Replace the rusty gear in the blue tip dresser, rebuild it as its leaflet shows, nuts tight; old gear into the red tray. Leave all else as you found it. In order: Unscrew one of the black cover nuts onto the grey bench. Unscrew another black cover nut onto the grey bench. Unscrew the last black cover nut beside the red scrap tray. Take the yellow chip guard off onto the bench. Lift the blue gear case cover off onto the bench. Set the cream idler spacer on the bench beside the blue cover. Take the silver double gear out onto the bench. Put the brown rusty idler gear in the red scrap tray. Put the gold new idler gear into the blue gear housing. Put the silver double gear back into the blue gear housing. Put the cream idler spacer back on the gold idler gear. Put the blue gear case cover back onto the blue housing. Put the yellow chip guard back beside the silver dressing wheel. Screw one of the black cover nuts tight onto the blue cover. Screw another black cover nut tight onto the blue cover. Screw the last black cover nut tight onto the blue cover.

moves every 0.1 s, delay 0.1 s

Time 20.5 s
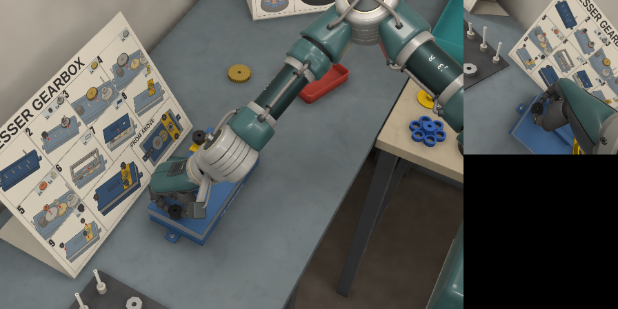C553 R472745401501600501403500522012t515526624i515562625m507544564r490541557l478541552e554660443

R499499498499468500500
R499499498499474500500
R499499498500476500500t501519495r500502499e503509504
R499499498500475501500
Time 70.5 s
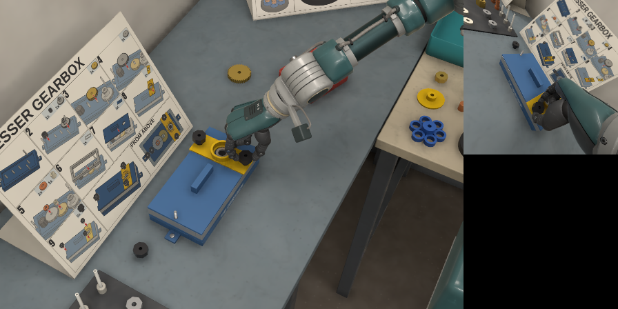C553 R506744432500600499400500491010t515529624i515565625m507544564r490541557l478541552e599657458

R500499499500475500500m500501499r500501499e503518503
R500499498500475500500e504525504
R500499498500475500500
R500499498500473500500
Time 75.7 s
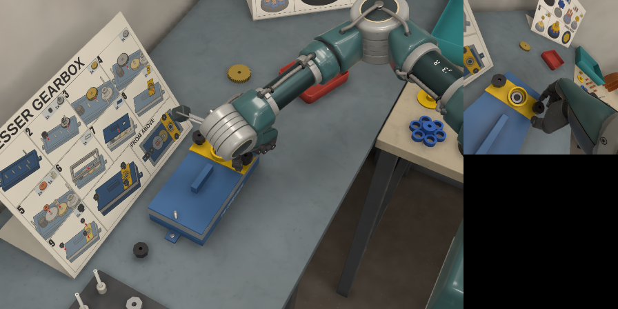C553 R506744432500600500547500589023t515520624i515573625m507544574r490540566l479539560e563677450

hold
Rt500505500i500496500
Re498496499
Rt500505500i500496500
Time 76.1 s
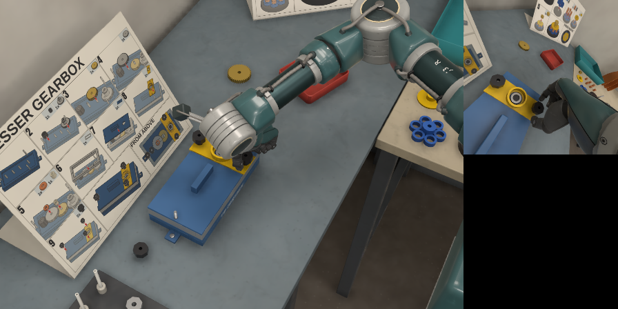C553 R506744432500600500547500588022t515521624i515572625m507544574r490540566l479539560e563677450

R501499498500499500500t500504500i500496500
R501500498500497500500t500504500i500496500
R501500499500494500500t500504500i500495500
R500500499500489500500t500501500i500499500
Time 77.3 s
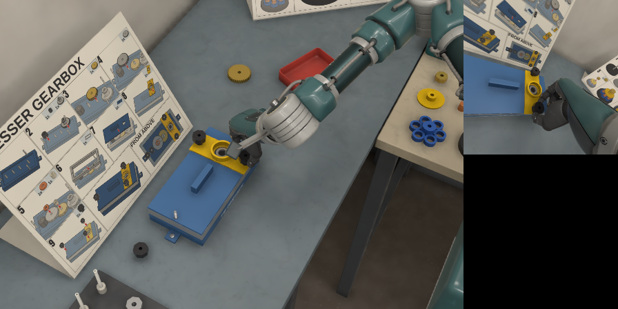C553 R506744432501600500436501577011t516528624i515565625m507544569r490540561l479540555e587669458

R500499500500452501500
R500500499500458501500t499514496m500500497r500501498l500501498e524491501
R500500499500465500500
R500500499499470500500m500500497r499501498l500501498
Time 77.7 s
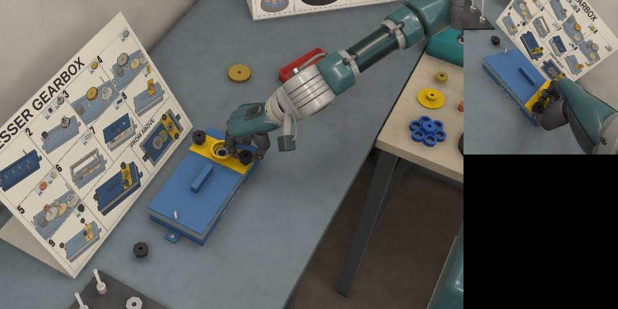C553 R506744432501600500401500516011t516528624i515565625m507544566r491540558l479540553e601667460

R500500499499472500500
R500499500499472500500
R500499499500471500500m500501499r500502499e500512501
R500500499500471500500
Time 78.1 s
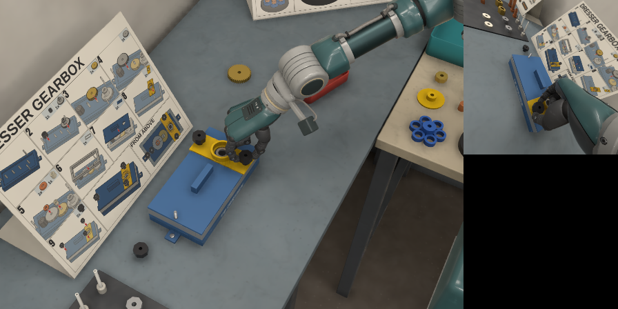C553 R506744432500600500404501474011t516529624i515566625m507544563r490541556l478541551e602664459

R500499499499471500500
R500499498499468500500
R500499498499461500500
R500499498500454500500e467512498
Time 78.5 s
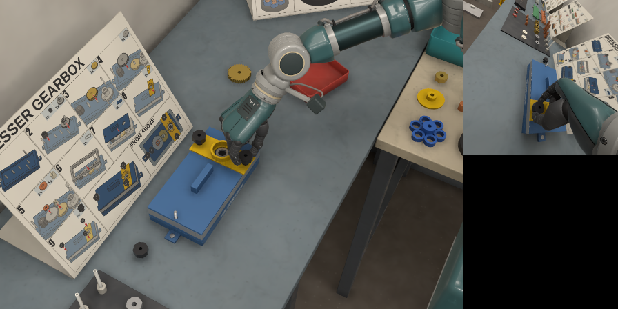C553 R506744432500600500424500435011t516529624i515566625m507545563r490543556l478541551e599670460

R499499498500448500500
R500499498500444499500e450507490
R500499498500442499500
R500499497500441499500e447501483
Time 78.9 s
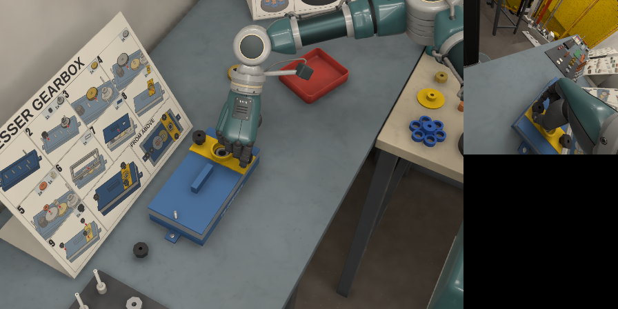C553 R506744432499600501487500401011t516529624i515566625m507545563r490543556l478541551e584674458

R500499497500442499500
R500498497500445499500e457498481
R500497497500463499500
R500495497501485499500
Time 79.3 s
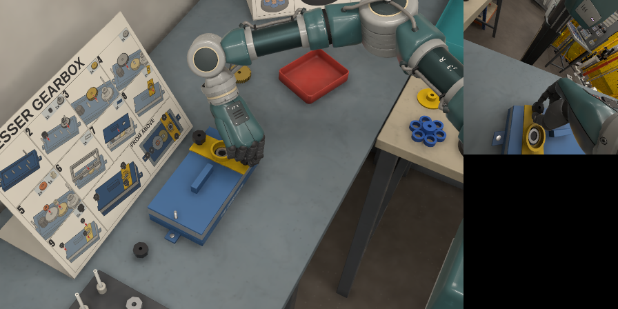C553 R506744432499600499565500424011t516529624i515566625m507545562r490543556l478541551e565674451

Rt498513496i502487496
hold
hold
hold
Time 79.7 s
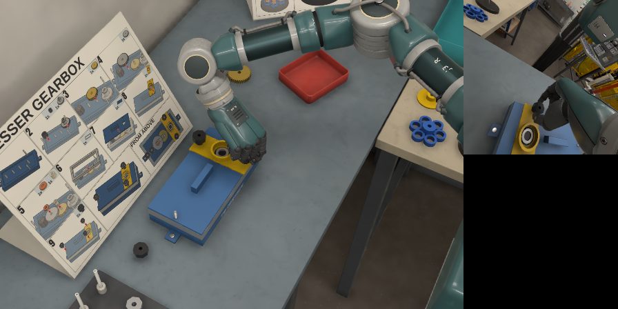C553 R506743432500600500575500433011t514528624i515565625m507545563r490543556l478541551e562674449

hold
R501489498
R502480499500502500500
R507478505500512500500t502513497
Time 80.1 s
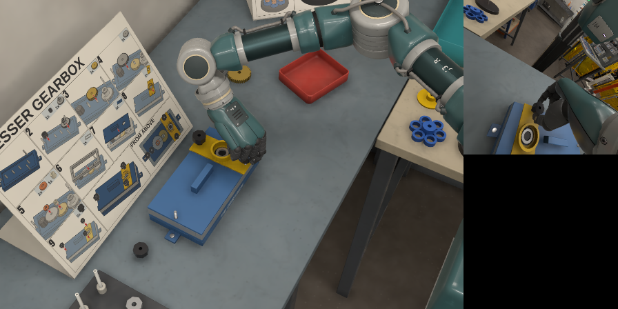C553 R506741432500600500575500433012t514528624i516565625m507545563r490543556l478541551e562673449

R513483511500525500500
R519489517500536500500e543497518
R522495520500544500500e552496518
R525499522500549500500e562498516
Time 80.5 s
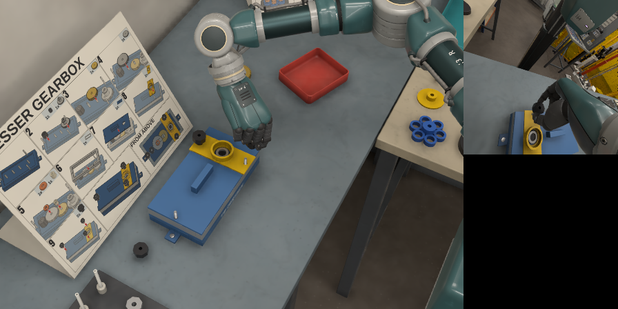C553 R510734436500600500549500413012t514528624i516565625m507545563r490543556l478541551e574671455

R526500523500553500500e568504513
R526498524500554500500e570504507
R525501523500552500500e567503501
R522512519500545501500t503514497i501488497e557506496
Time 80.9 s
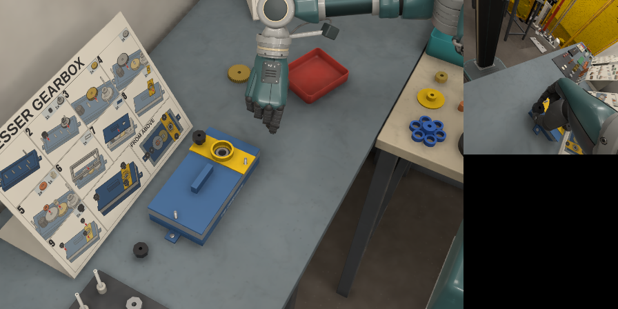C553 R521734447501600500475501403012t514528624i516565625m507545562r490543556l478541551e602670460

R517522516500536501500e541507495
R510535509500521500500e519509497
R504542502500508500500e500509500
R500539499
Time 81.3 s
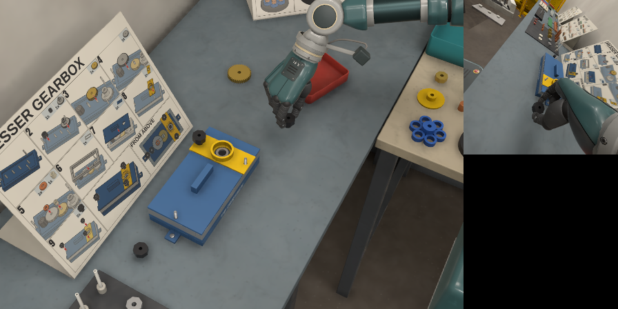C553 R529743454500600500430500429011t516529625i515566625m507545562r490543556l478541551e620673458

R500529498
R501518499
R501510499
hold
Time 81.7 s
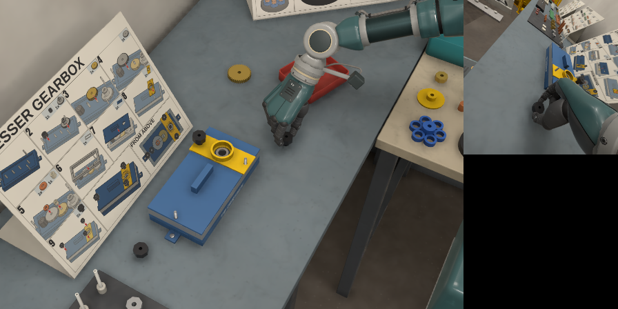C553 R529757454500600500429500430011t516529625i515566626m507545562r490543556l478541551e617676459

hold
Rt501509497i502490497
Rt500503499i500497499
R501500498t500499500i500501500
R501499498t500499500i500502500
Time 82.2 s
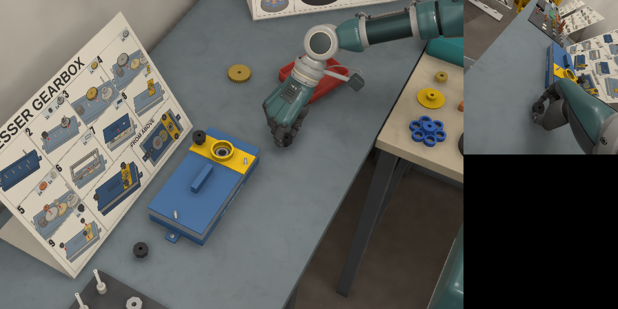C553 R529757454500600500429500430013t516528624i515567625m507545562r490543556l478541551e617677459

R501496498t500499500i500502500
R500489498t500498500i500502500
R500474499t500494500i500505500m500499502r500499501l500499501
R500461499500502500500t500493500i500506500m500499506r500499502l500499504
R496456498500510500500i500504500m500498507r500498506l500499503
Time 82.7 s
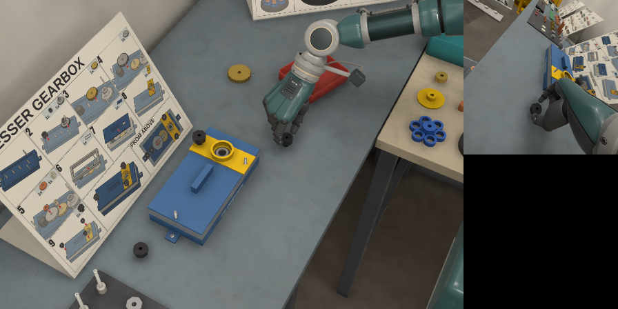C553 R529752454500600500429500430017t516525624i515570625m507545563r490543556l478541551e618676459

R491460496500519500500m499499507r500499504l501499506
R487475496500528500500m499500506e510493497
R484491496500534499500r500500502l501499504e506492498
R483498496500536500500l500500502
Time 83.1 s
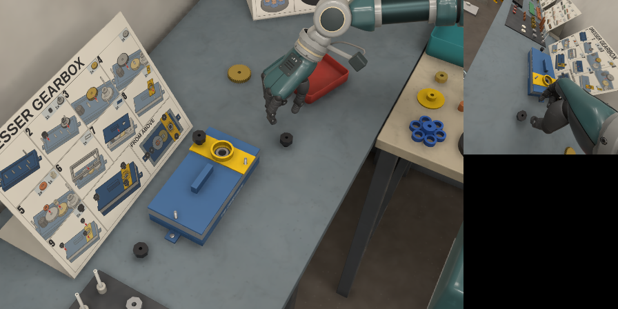C553 R525737454500600500413500450024t515520624i515574625m506543572r490541561l479540557e624672457

R483498495500535500500r500500502l500500501
R484499495500534500500m500500501r500500502l500500501
R484500495500533500500r500500502
R483499495501534501500r500500502
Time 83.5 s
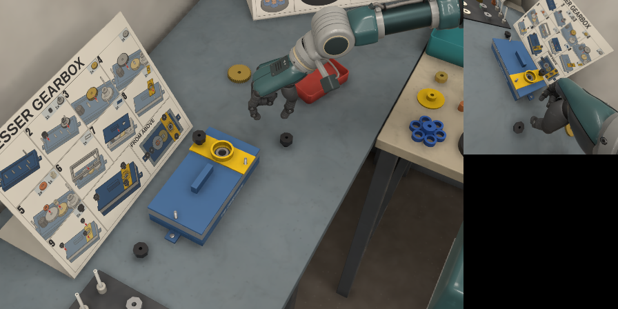C553 R518736452501600500400501499024t515519624i515574625m506543574r490541563l478539559e622670458

R483499496501536501500r500500502
R482499495500537501500
R480499495500541500500
R477500494500548500500
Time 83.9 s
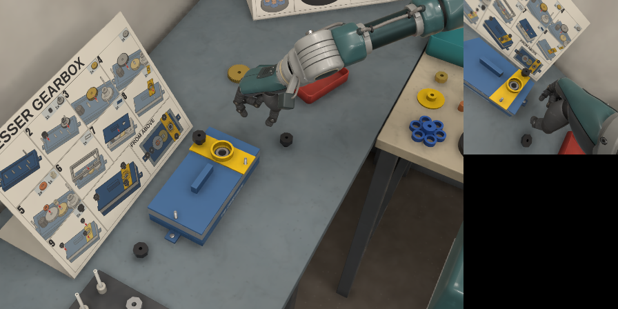C553 R511736451500600499412500548024t515519624i515574625m506543574r490541566l479539560e611669459

R474500493500554500500
R472500492500557500500e421500486
R472499492501557499500e423501479
R473499492500557499500e426507472
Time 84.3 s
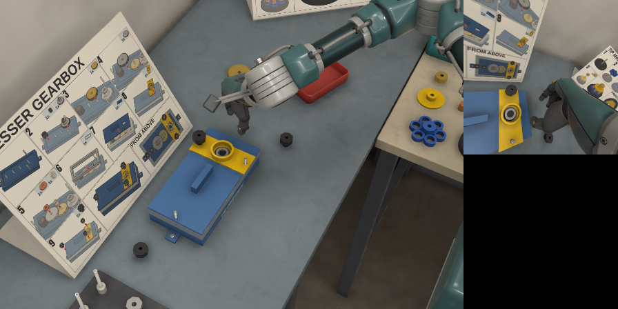C553 R499737449499600499469501595024t515519624i515574625m506543574r490541566l479539560e582668457

R475500492500556499500e435508468
R477501492499553499500e439500463
R479503493500546499500e448496462
R482507494500538499500e459502465
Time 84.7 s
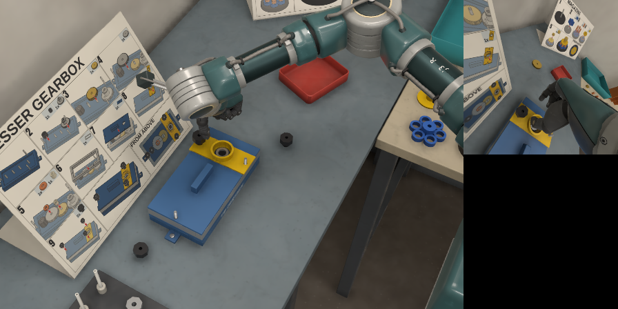C553 R488737447500600500549500587024t515519624i515574625m506543574r490541566l479539560e554670444

R488514496500526500500
R495519498500513500500
R500517499
R501508499
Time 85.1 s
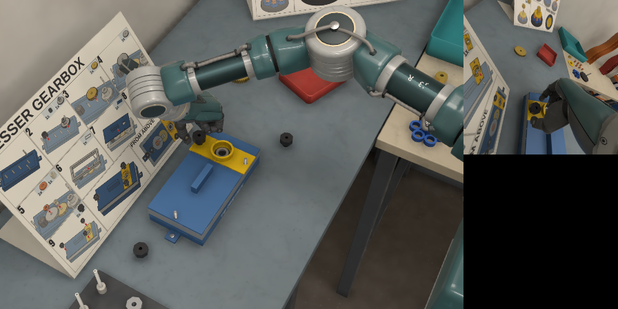C553 R482742445501600500579500561024t515519624i515574625m506543574r490541566l479539560e542673434

hold
hold
hold
hold
hold
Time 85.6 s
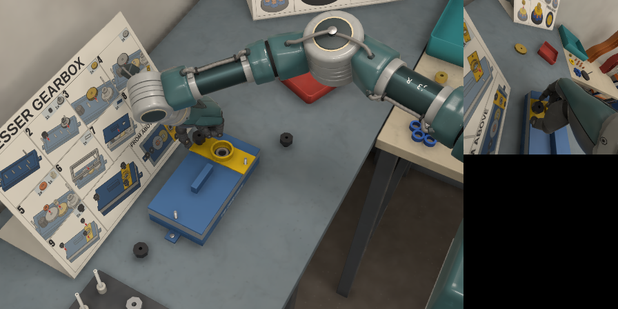C553 R482745446500600500579500561024t515519624i515574625m506543574r490541566l479539560e541674433

hold
R500498499t499505500i500495500
R500498500
Rt500505500i500495500
Rt500505500i500495500
Rt500504500i500495500
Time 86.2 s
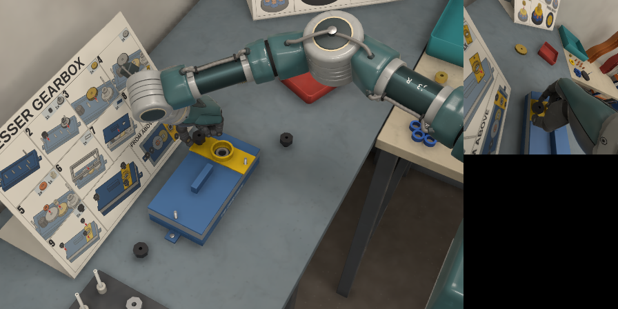C553 R482744446500600500579500561016t515525624i515569625m506543574r490541566l479539560e541674433

Rt500504500i500495500
Rt500505500i500499500
Rt501508498i501491498
Rt502524491i504475490m500500498r500500498l500500498
Rt504538482i507461481m500500497r500500497l501500497
Rt505541479i508459477m500500497
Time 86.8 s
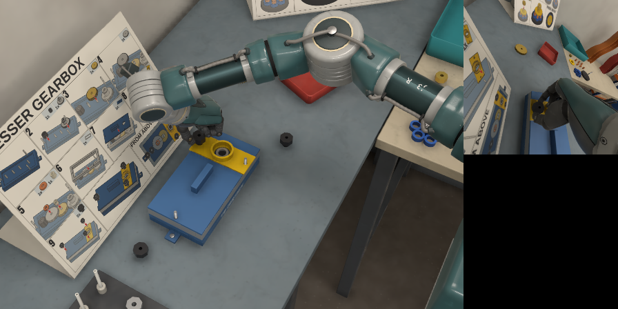C553 R482744446500600500579500561010t515529624i515565625m506543573r490541565l478539559e541674433

Rm500500497r500500497l501501497
Rm500500497r500500497
Ri508459477m500500497l500500498
Rm500500497r500500497l500500498
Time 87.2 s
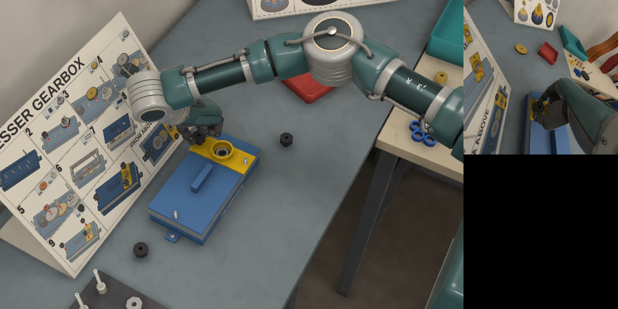C553 R482744446500600500579500561009t515530624i516565625m506543569r490541561l479540555e541674433

hold
Rm500500497r500501497l500501498
R501499499500497500500
R501499499500493500500m500500497l500501498
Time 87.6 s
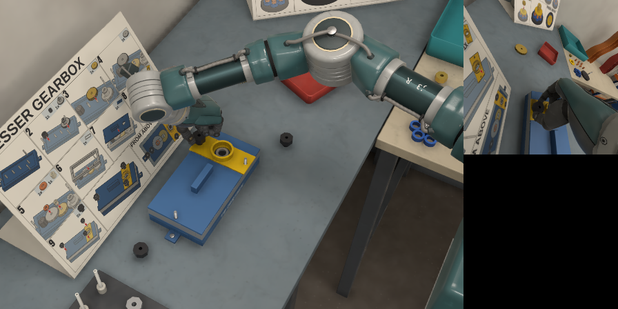C553 R482744446500600500579500561009t515530624i515565625m506543566r491541558l479540553e541674433

R501498499500486501500m500501498r499501498
R501498499500478501500
R501498499501467500500e516488514
R500498499501455500500
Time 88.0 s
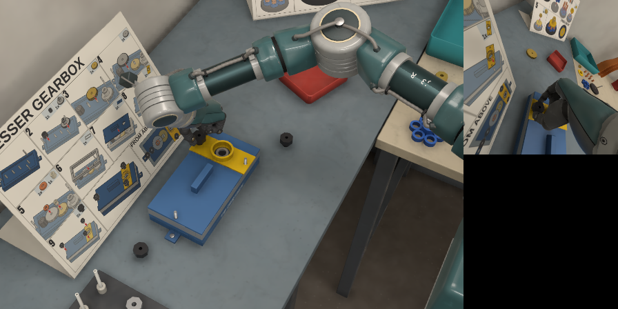C553 R482744446500600500561500580009t515530624i515565625m506544563r490542556l478541551e544672436

R500498500500448501500e530483523
R500498500500446501500
R500498500500445501500e539489524
R499498500500445500500
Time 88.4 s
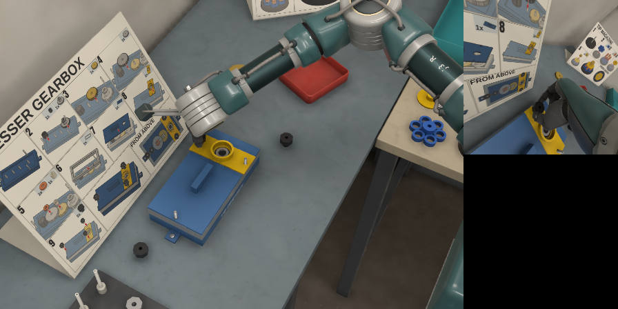C553 R482744446500600500489500599009t515530624i515565625m506544563r490542556l478541551e557666445

R499498500501445501500e541496520
R499498501500445501500
R499498500500449501500e535498513
R499499500500457501500e521493506
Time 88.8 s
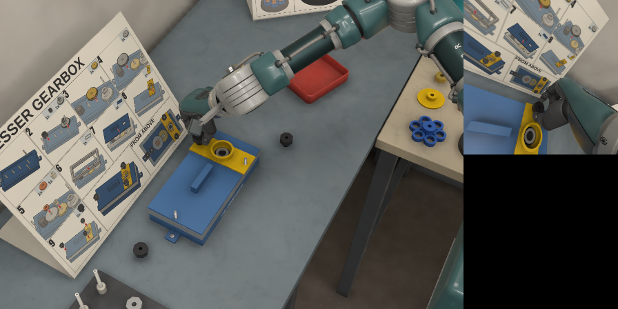C553 R483744445501600500420501560009t516530624i515565625m506544563r490542556l478541551e574663454

R499499500500464500500
R499499499499467500500
R499499499499469501500
R499498499499472501500
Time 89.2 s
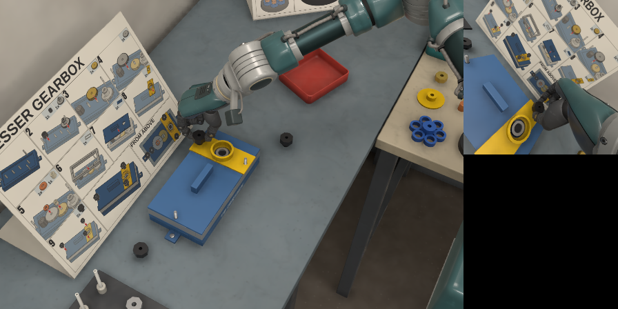C553 R483744446501600500401501511009t516530624i515565625m506544563r490542556l478541551e580661456

R499498499500473500500e507529505
R499498499500471500500e506541505
R499498499499467501500
R499498499498463501500e490541496
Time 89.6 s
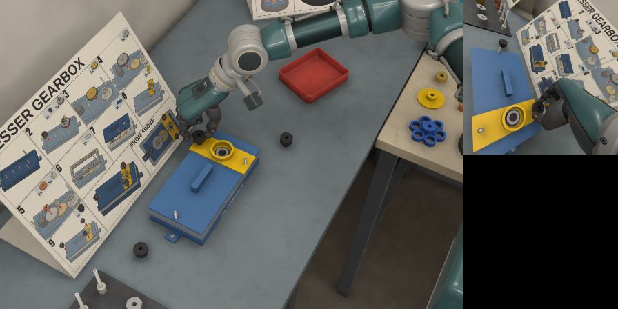C553 R483744446501600501405501469009t516530624i515565625m506544563r490542556l478541551e583671457

R499498499499459500500e480543491
R500498499499452500500
R500498498499447500500
R500499497499445500500
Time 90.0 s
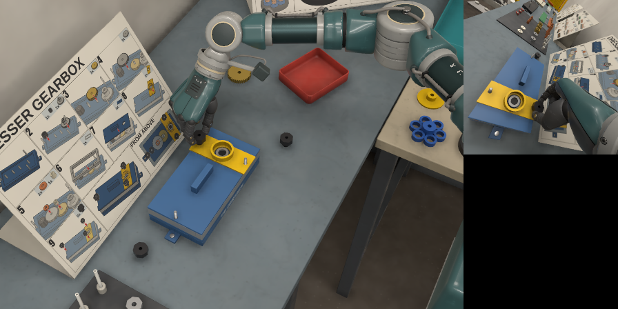C553 R482744446500600501444501417009t517531624i515565625m506544563r490542556l478541551e575686454

R500498497499455500500
R500498497499476499500
R501498497
R501498497499499499500t501540479m500501499r500501500
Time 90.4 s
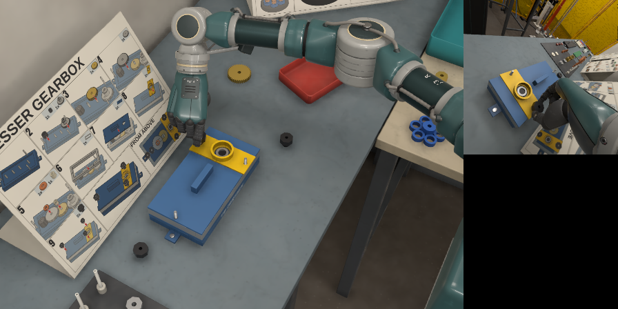C553 R482744446499600500491500400009t518531624i515565625m506544563r490542556l478541551e557687445

hold
hold
R501498497500502500500t500524491i504475490
R501498496500504500500t501502500i500497500m500499501
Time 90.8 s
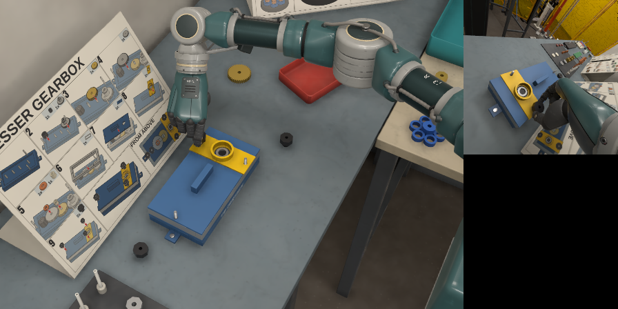C553 R482744446500600499491499400009t516531624i515565625m506545562r490543556l478541551e556687445

R500498497500512500500t501500500i500501500r500499500e511499507
R500499498501521500500t501500500i500502500
R501499498501537500500t501500499i500503500
R501500498500549500500t501500499i500503500e550499523
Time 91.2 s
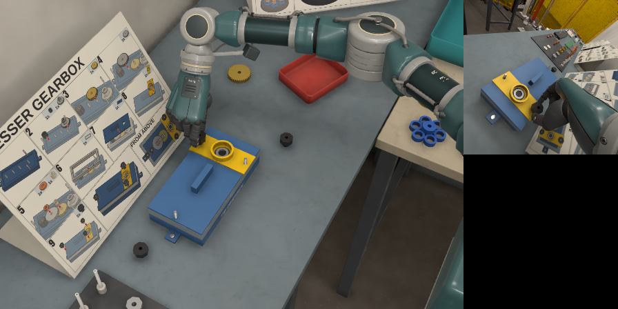C553 R482744446500600501468501405014t516526625i515567625m506544563r490542556l478541551e562687448

R502499499499551500500t501493499i500507500m500500503r500499502l500499502
R501499498500547500500i500505500m500500506r500499506l500499503e535485514
R500500498500542500500t499495500i500503500m500500506
R499499499500537501500m500500506l501499505
